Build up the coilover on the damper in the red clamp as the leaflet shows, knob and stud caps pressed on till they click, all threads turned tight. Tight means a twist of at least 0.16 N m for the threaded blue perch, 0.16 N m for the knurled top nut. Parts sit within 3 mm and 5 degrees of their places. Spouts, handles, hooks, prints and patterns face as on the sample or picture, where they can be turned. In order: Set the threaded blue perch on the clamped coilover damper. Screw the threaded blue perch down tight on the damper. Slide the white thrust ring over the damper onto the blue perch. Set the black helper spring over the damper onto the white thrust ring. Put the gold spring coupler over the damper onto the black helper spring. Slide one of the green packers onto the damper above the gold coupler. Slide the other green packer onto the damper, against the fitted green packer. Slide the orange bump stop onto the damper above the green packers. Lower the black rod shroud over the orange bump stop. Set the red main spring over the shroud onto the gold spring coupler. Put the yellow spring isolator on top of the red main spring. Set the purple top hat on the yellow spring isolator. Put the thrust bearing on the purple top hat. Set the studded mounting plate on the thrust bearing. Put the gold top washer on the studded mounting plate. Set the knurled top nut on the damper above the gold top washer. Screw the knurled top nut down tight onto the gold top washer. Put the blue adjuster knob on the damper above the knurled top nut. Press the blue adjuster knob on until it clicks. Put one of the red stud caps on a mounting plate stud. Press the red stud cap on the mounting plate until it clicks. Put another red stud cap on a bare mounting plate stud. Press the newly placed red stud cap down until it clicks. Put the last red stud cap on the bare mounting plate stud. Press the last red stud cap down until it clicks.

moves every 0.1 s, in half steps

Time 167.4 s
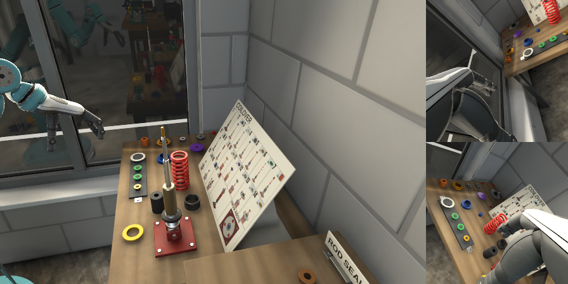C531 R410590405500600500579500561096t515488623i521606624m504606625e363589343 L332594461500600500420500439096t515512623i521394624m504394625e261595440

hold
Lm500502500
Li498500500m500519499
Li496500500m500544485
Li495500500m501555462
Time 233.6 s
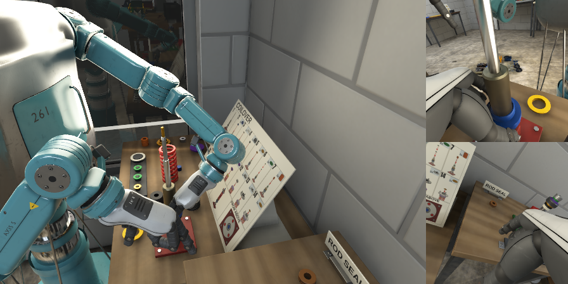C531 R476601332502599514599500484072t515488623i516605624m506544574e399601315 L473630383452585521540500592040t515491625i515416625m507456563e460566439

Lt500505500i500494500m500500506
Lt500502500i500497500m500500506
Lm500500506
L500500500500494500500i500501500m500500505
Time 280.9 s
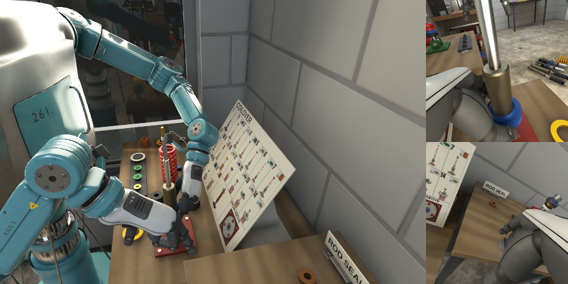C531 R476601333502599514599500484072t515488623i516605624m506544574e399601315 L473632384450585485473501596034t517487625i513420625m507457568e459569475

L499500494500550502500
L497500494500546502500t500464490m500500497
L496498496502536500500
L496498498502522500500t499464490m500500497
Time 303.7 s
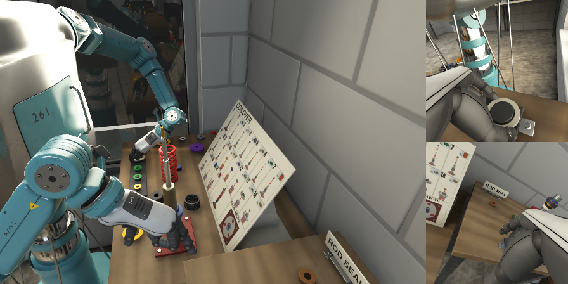C531 R476601332502599514599500484072t515488623i516605624m506544574e399602315 L425650476456585529555500584033t515486624i515421625m507457567e429562518

L500480500
L502460500
L505440491500498500500m500499498
L510428483500496500500
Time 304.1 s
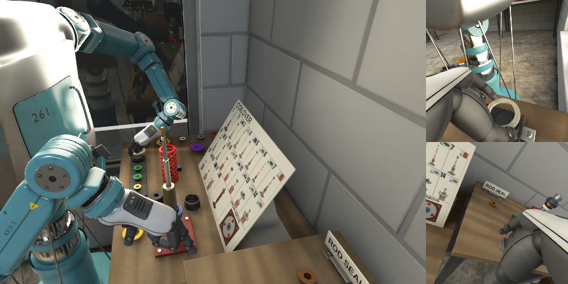C531 R476601332502599514599500484072t515488623i516605624m506544574e399602315 L426641475456585528554500584033t515487624i515421625m507456564e428557521

L517418472500492502500
L524410463500490502500e505466509
L526406459500490502500e509466507
L525406457500488500500
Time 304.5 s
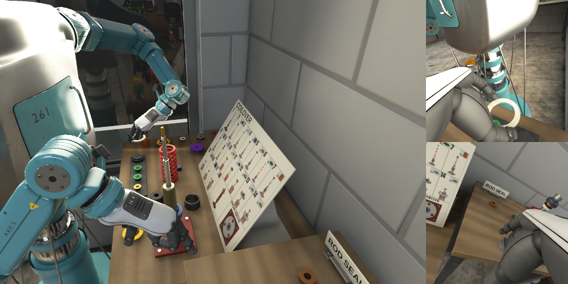C531 R476601332502599514599500484072t515488623i516605624m506544574e399602315 L431621467454585526548500588034t515487624i515421625m507456563e428550523

L525406457500488500500
L525406457500488502500
L527408455500488502500
L528410449498488502500
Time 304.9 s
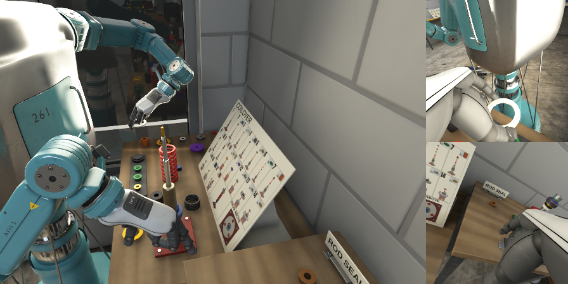C531 R476601332502599514599500484072t515488623i516605624m506544574e399602315 L436602457452585522540499592034t515487624i515421625m507456563e430546523

L530414444498488502500
L531420438500486500500
L533426432500484500500e545488473
L534432428500484500500e551488466
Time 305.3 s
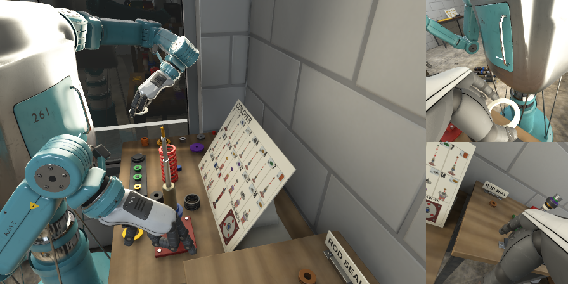C531 R476601332502599514599500484072t515488623i516605624m506544574e399602315 L442587446450585517532500595034t515487624i515421625m507456563e438544519

L536440424500484500500e554490460
L537444417498482500500e555492456
L539450413498482500500e557492449
L539454413498482500500e554490446
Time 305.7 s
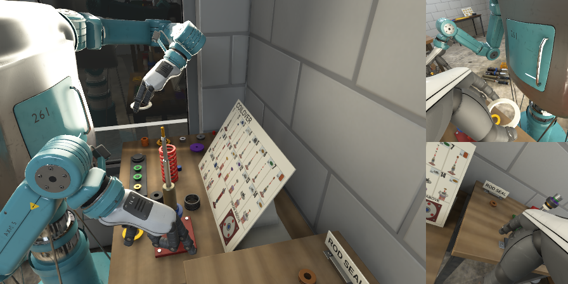C531 R476601332502599514599500484072t515488623i516605624m506544574e399602315 L451573426448585510519500598034t515487624i515421625m507456563e450542509

L539456413500482500500e552486442
L538458411500482500500e548484440
L542464411498482500500e545484435
L546472410498482500500e541484433
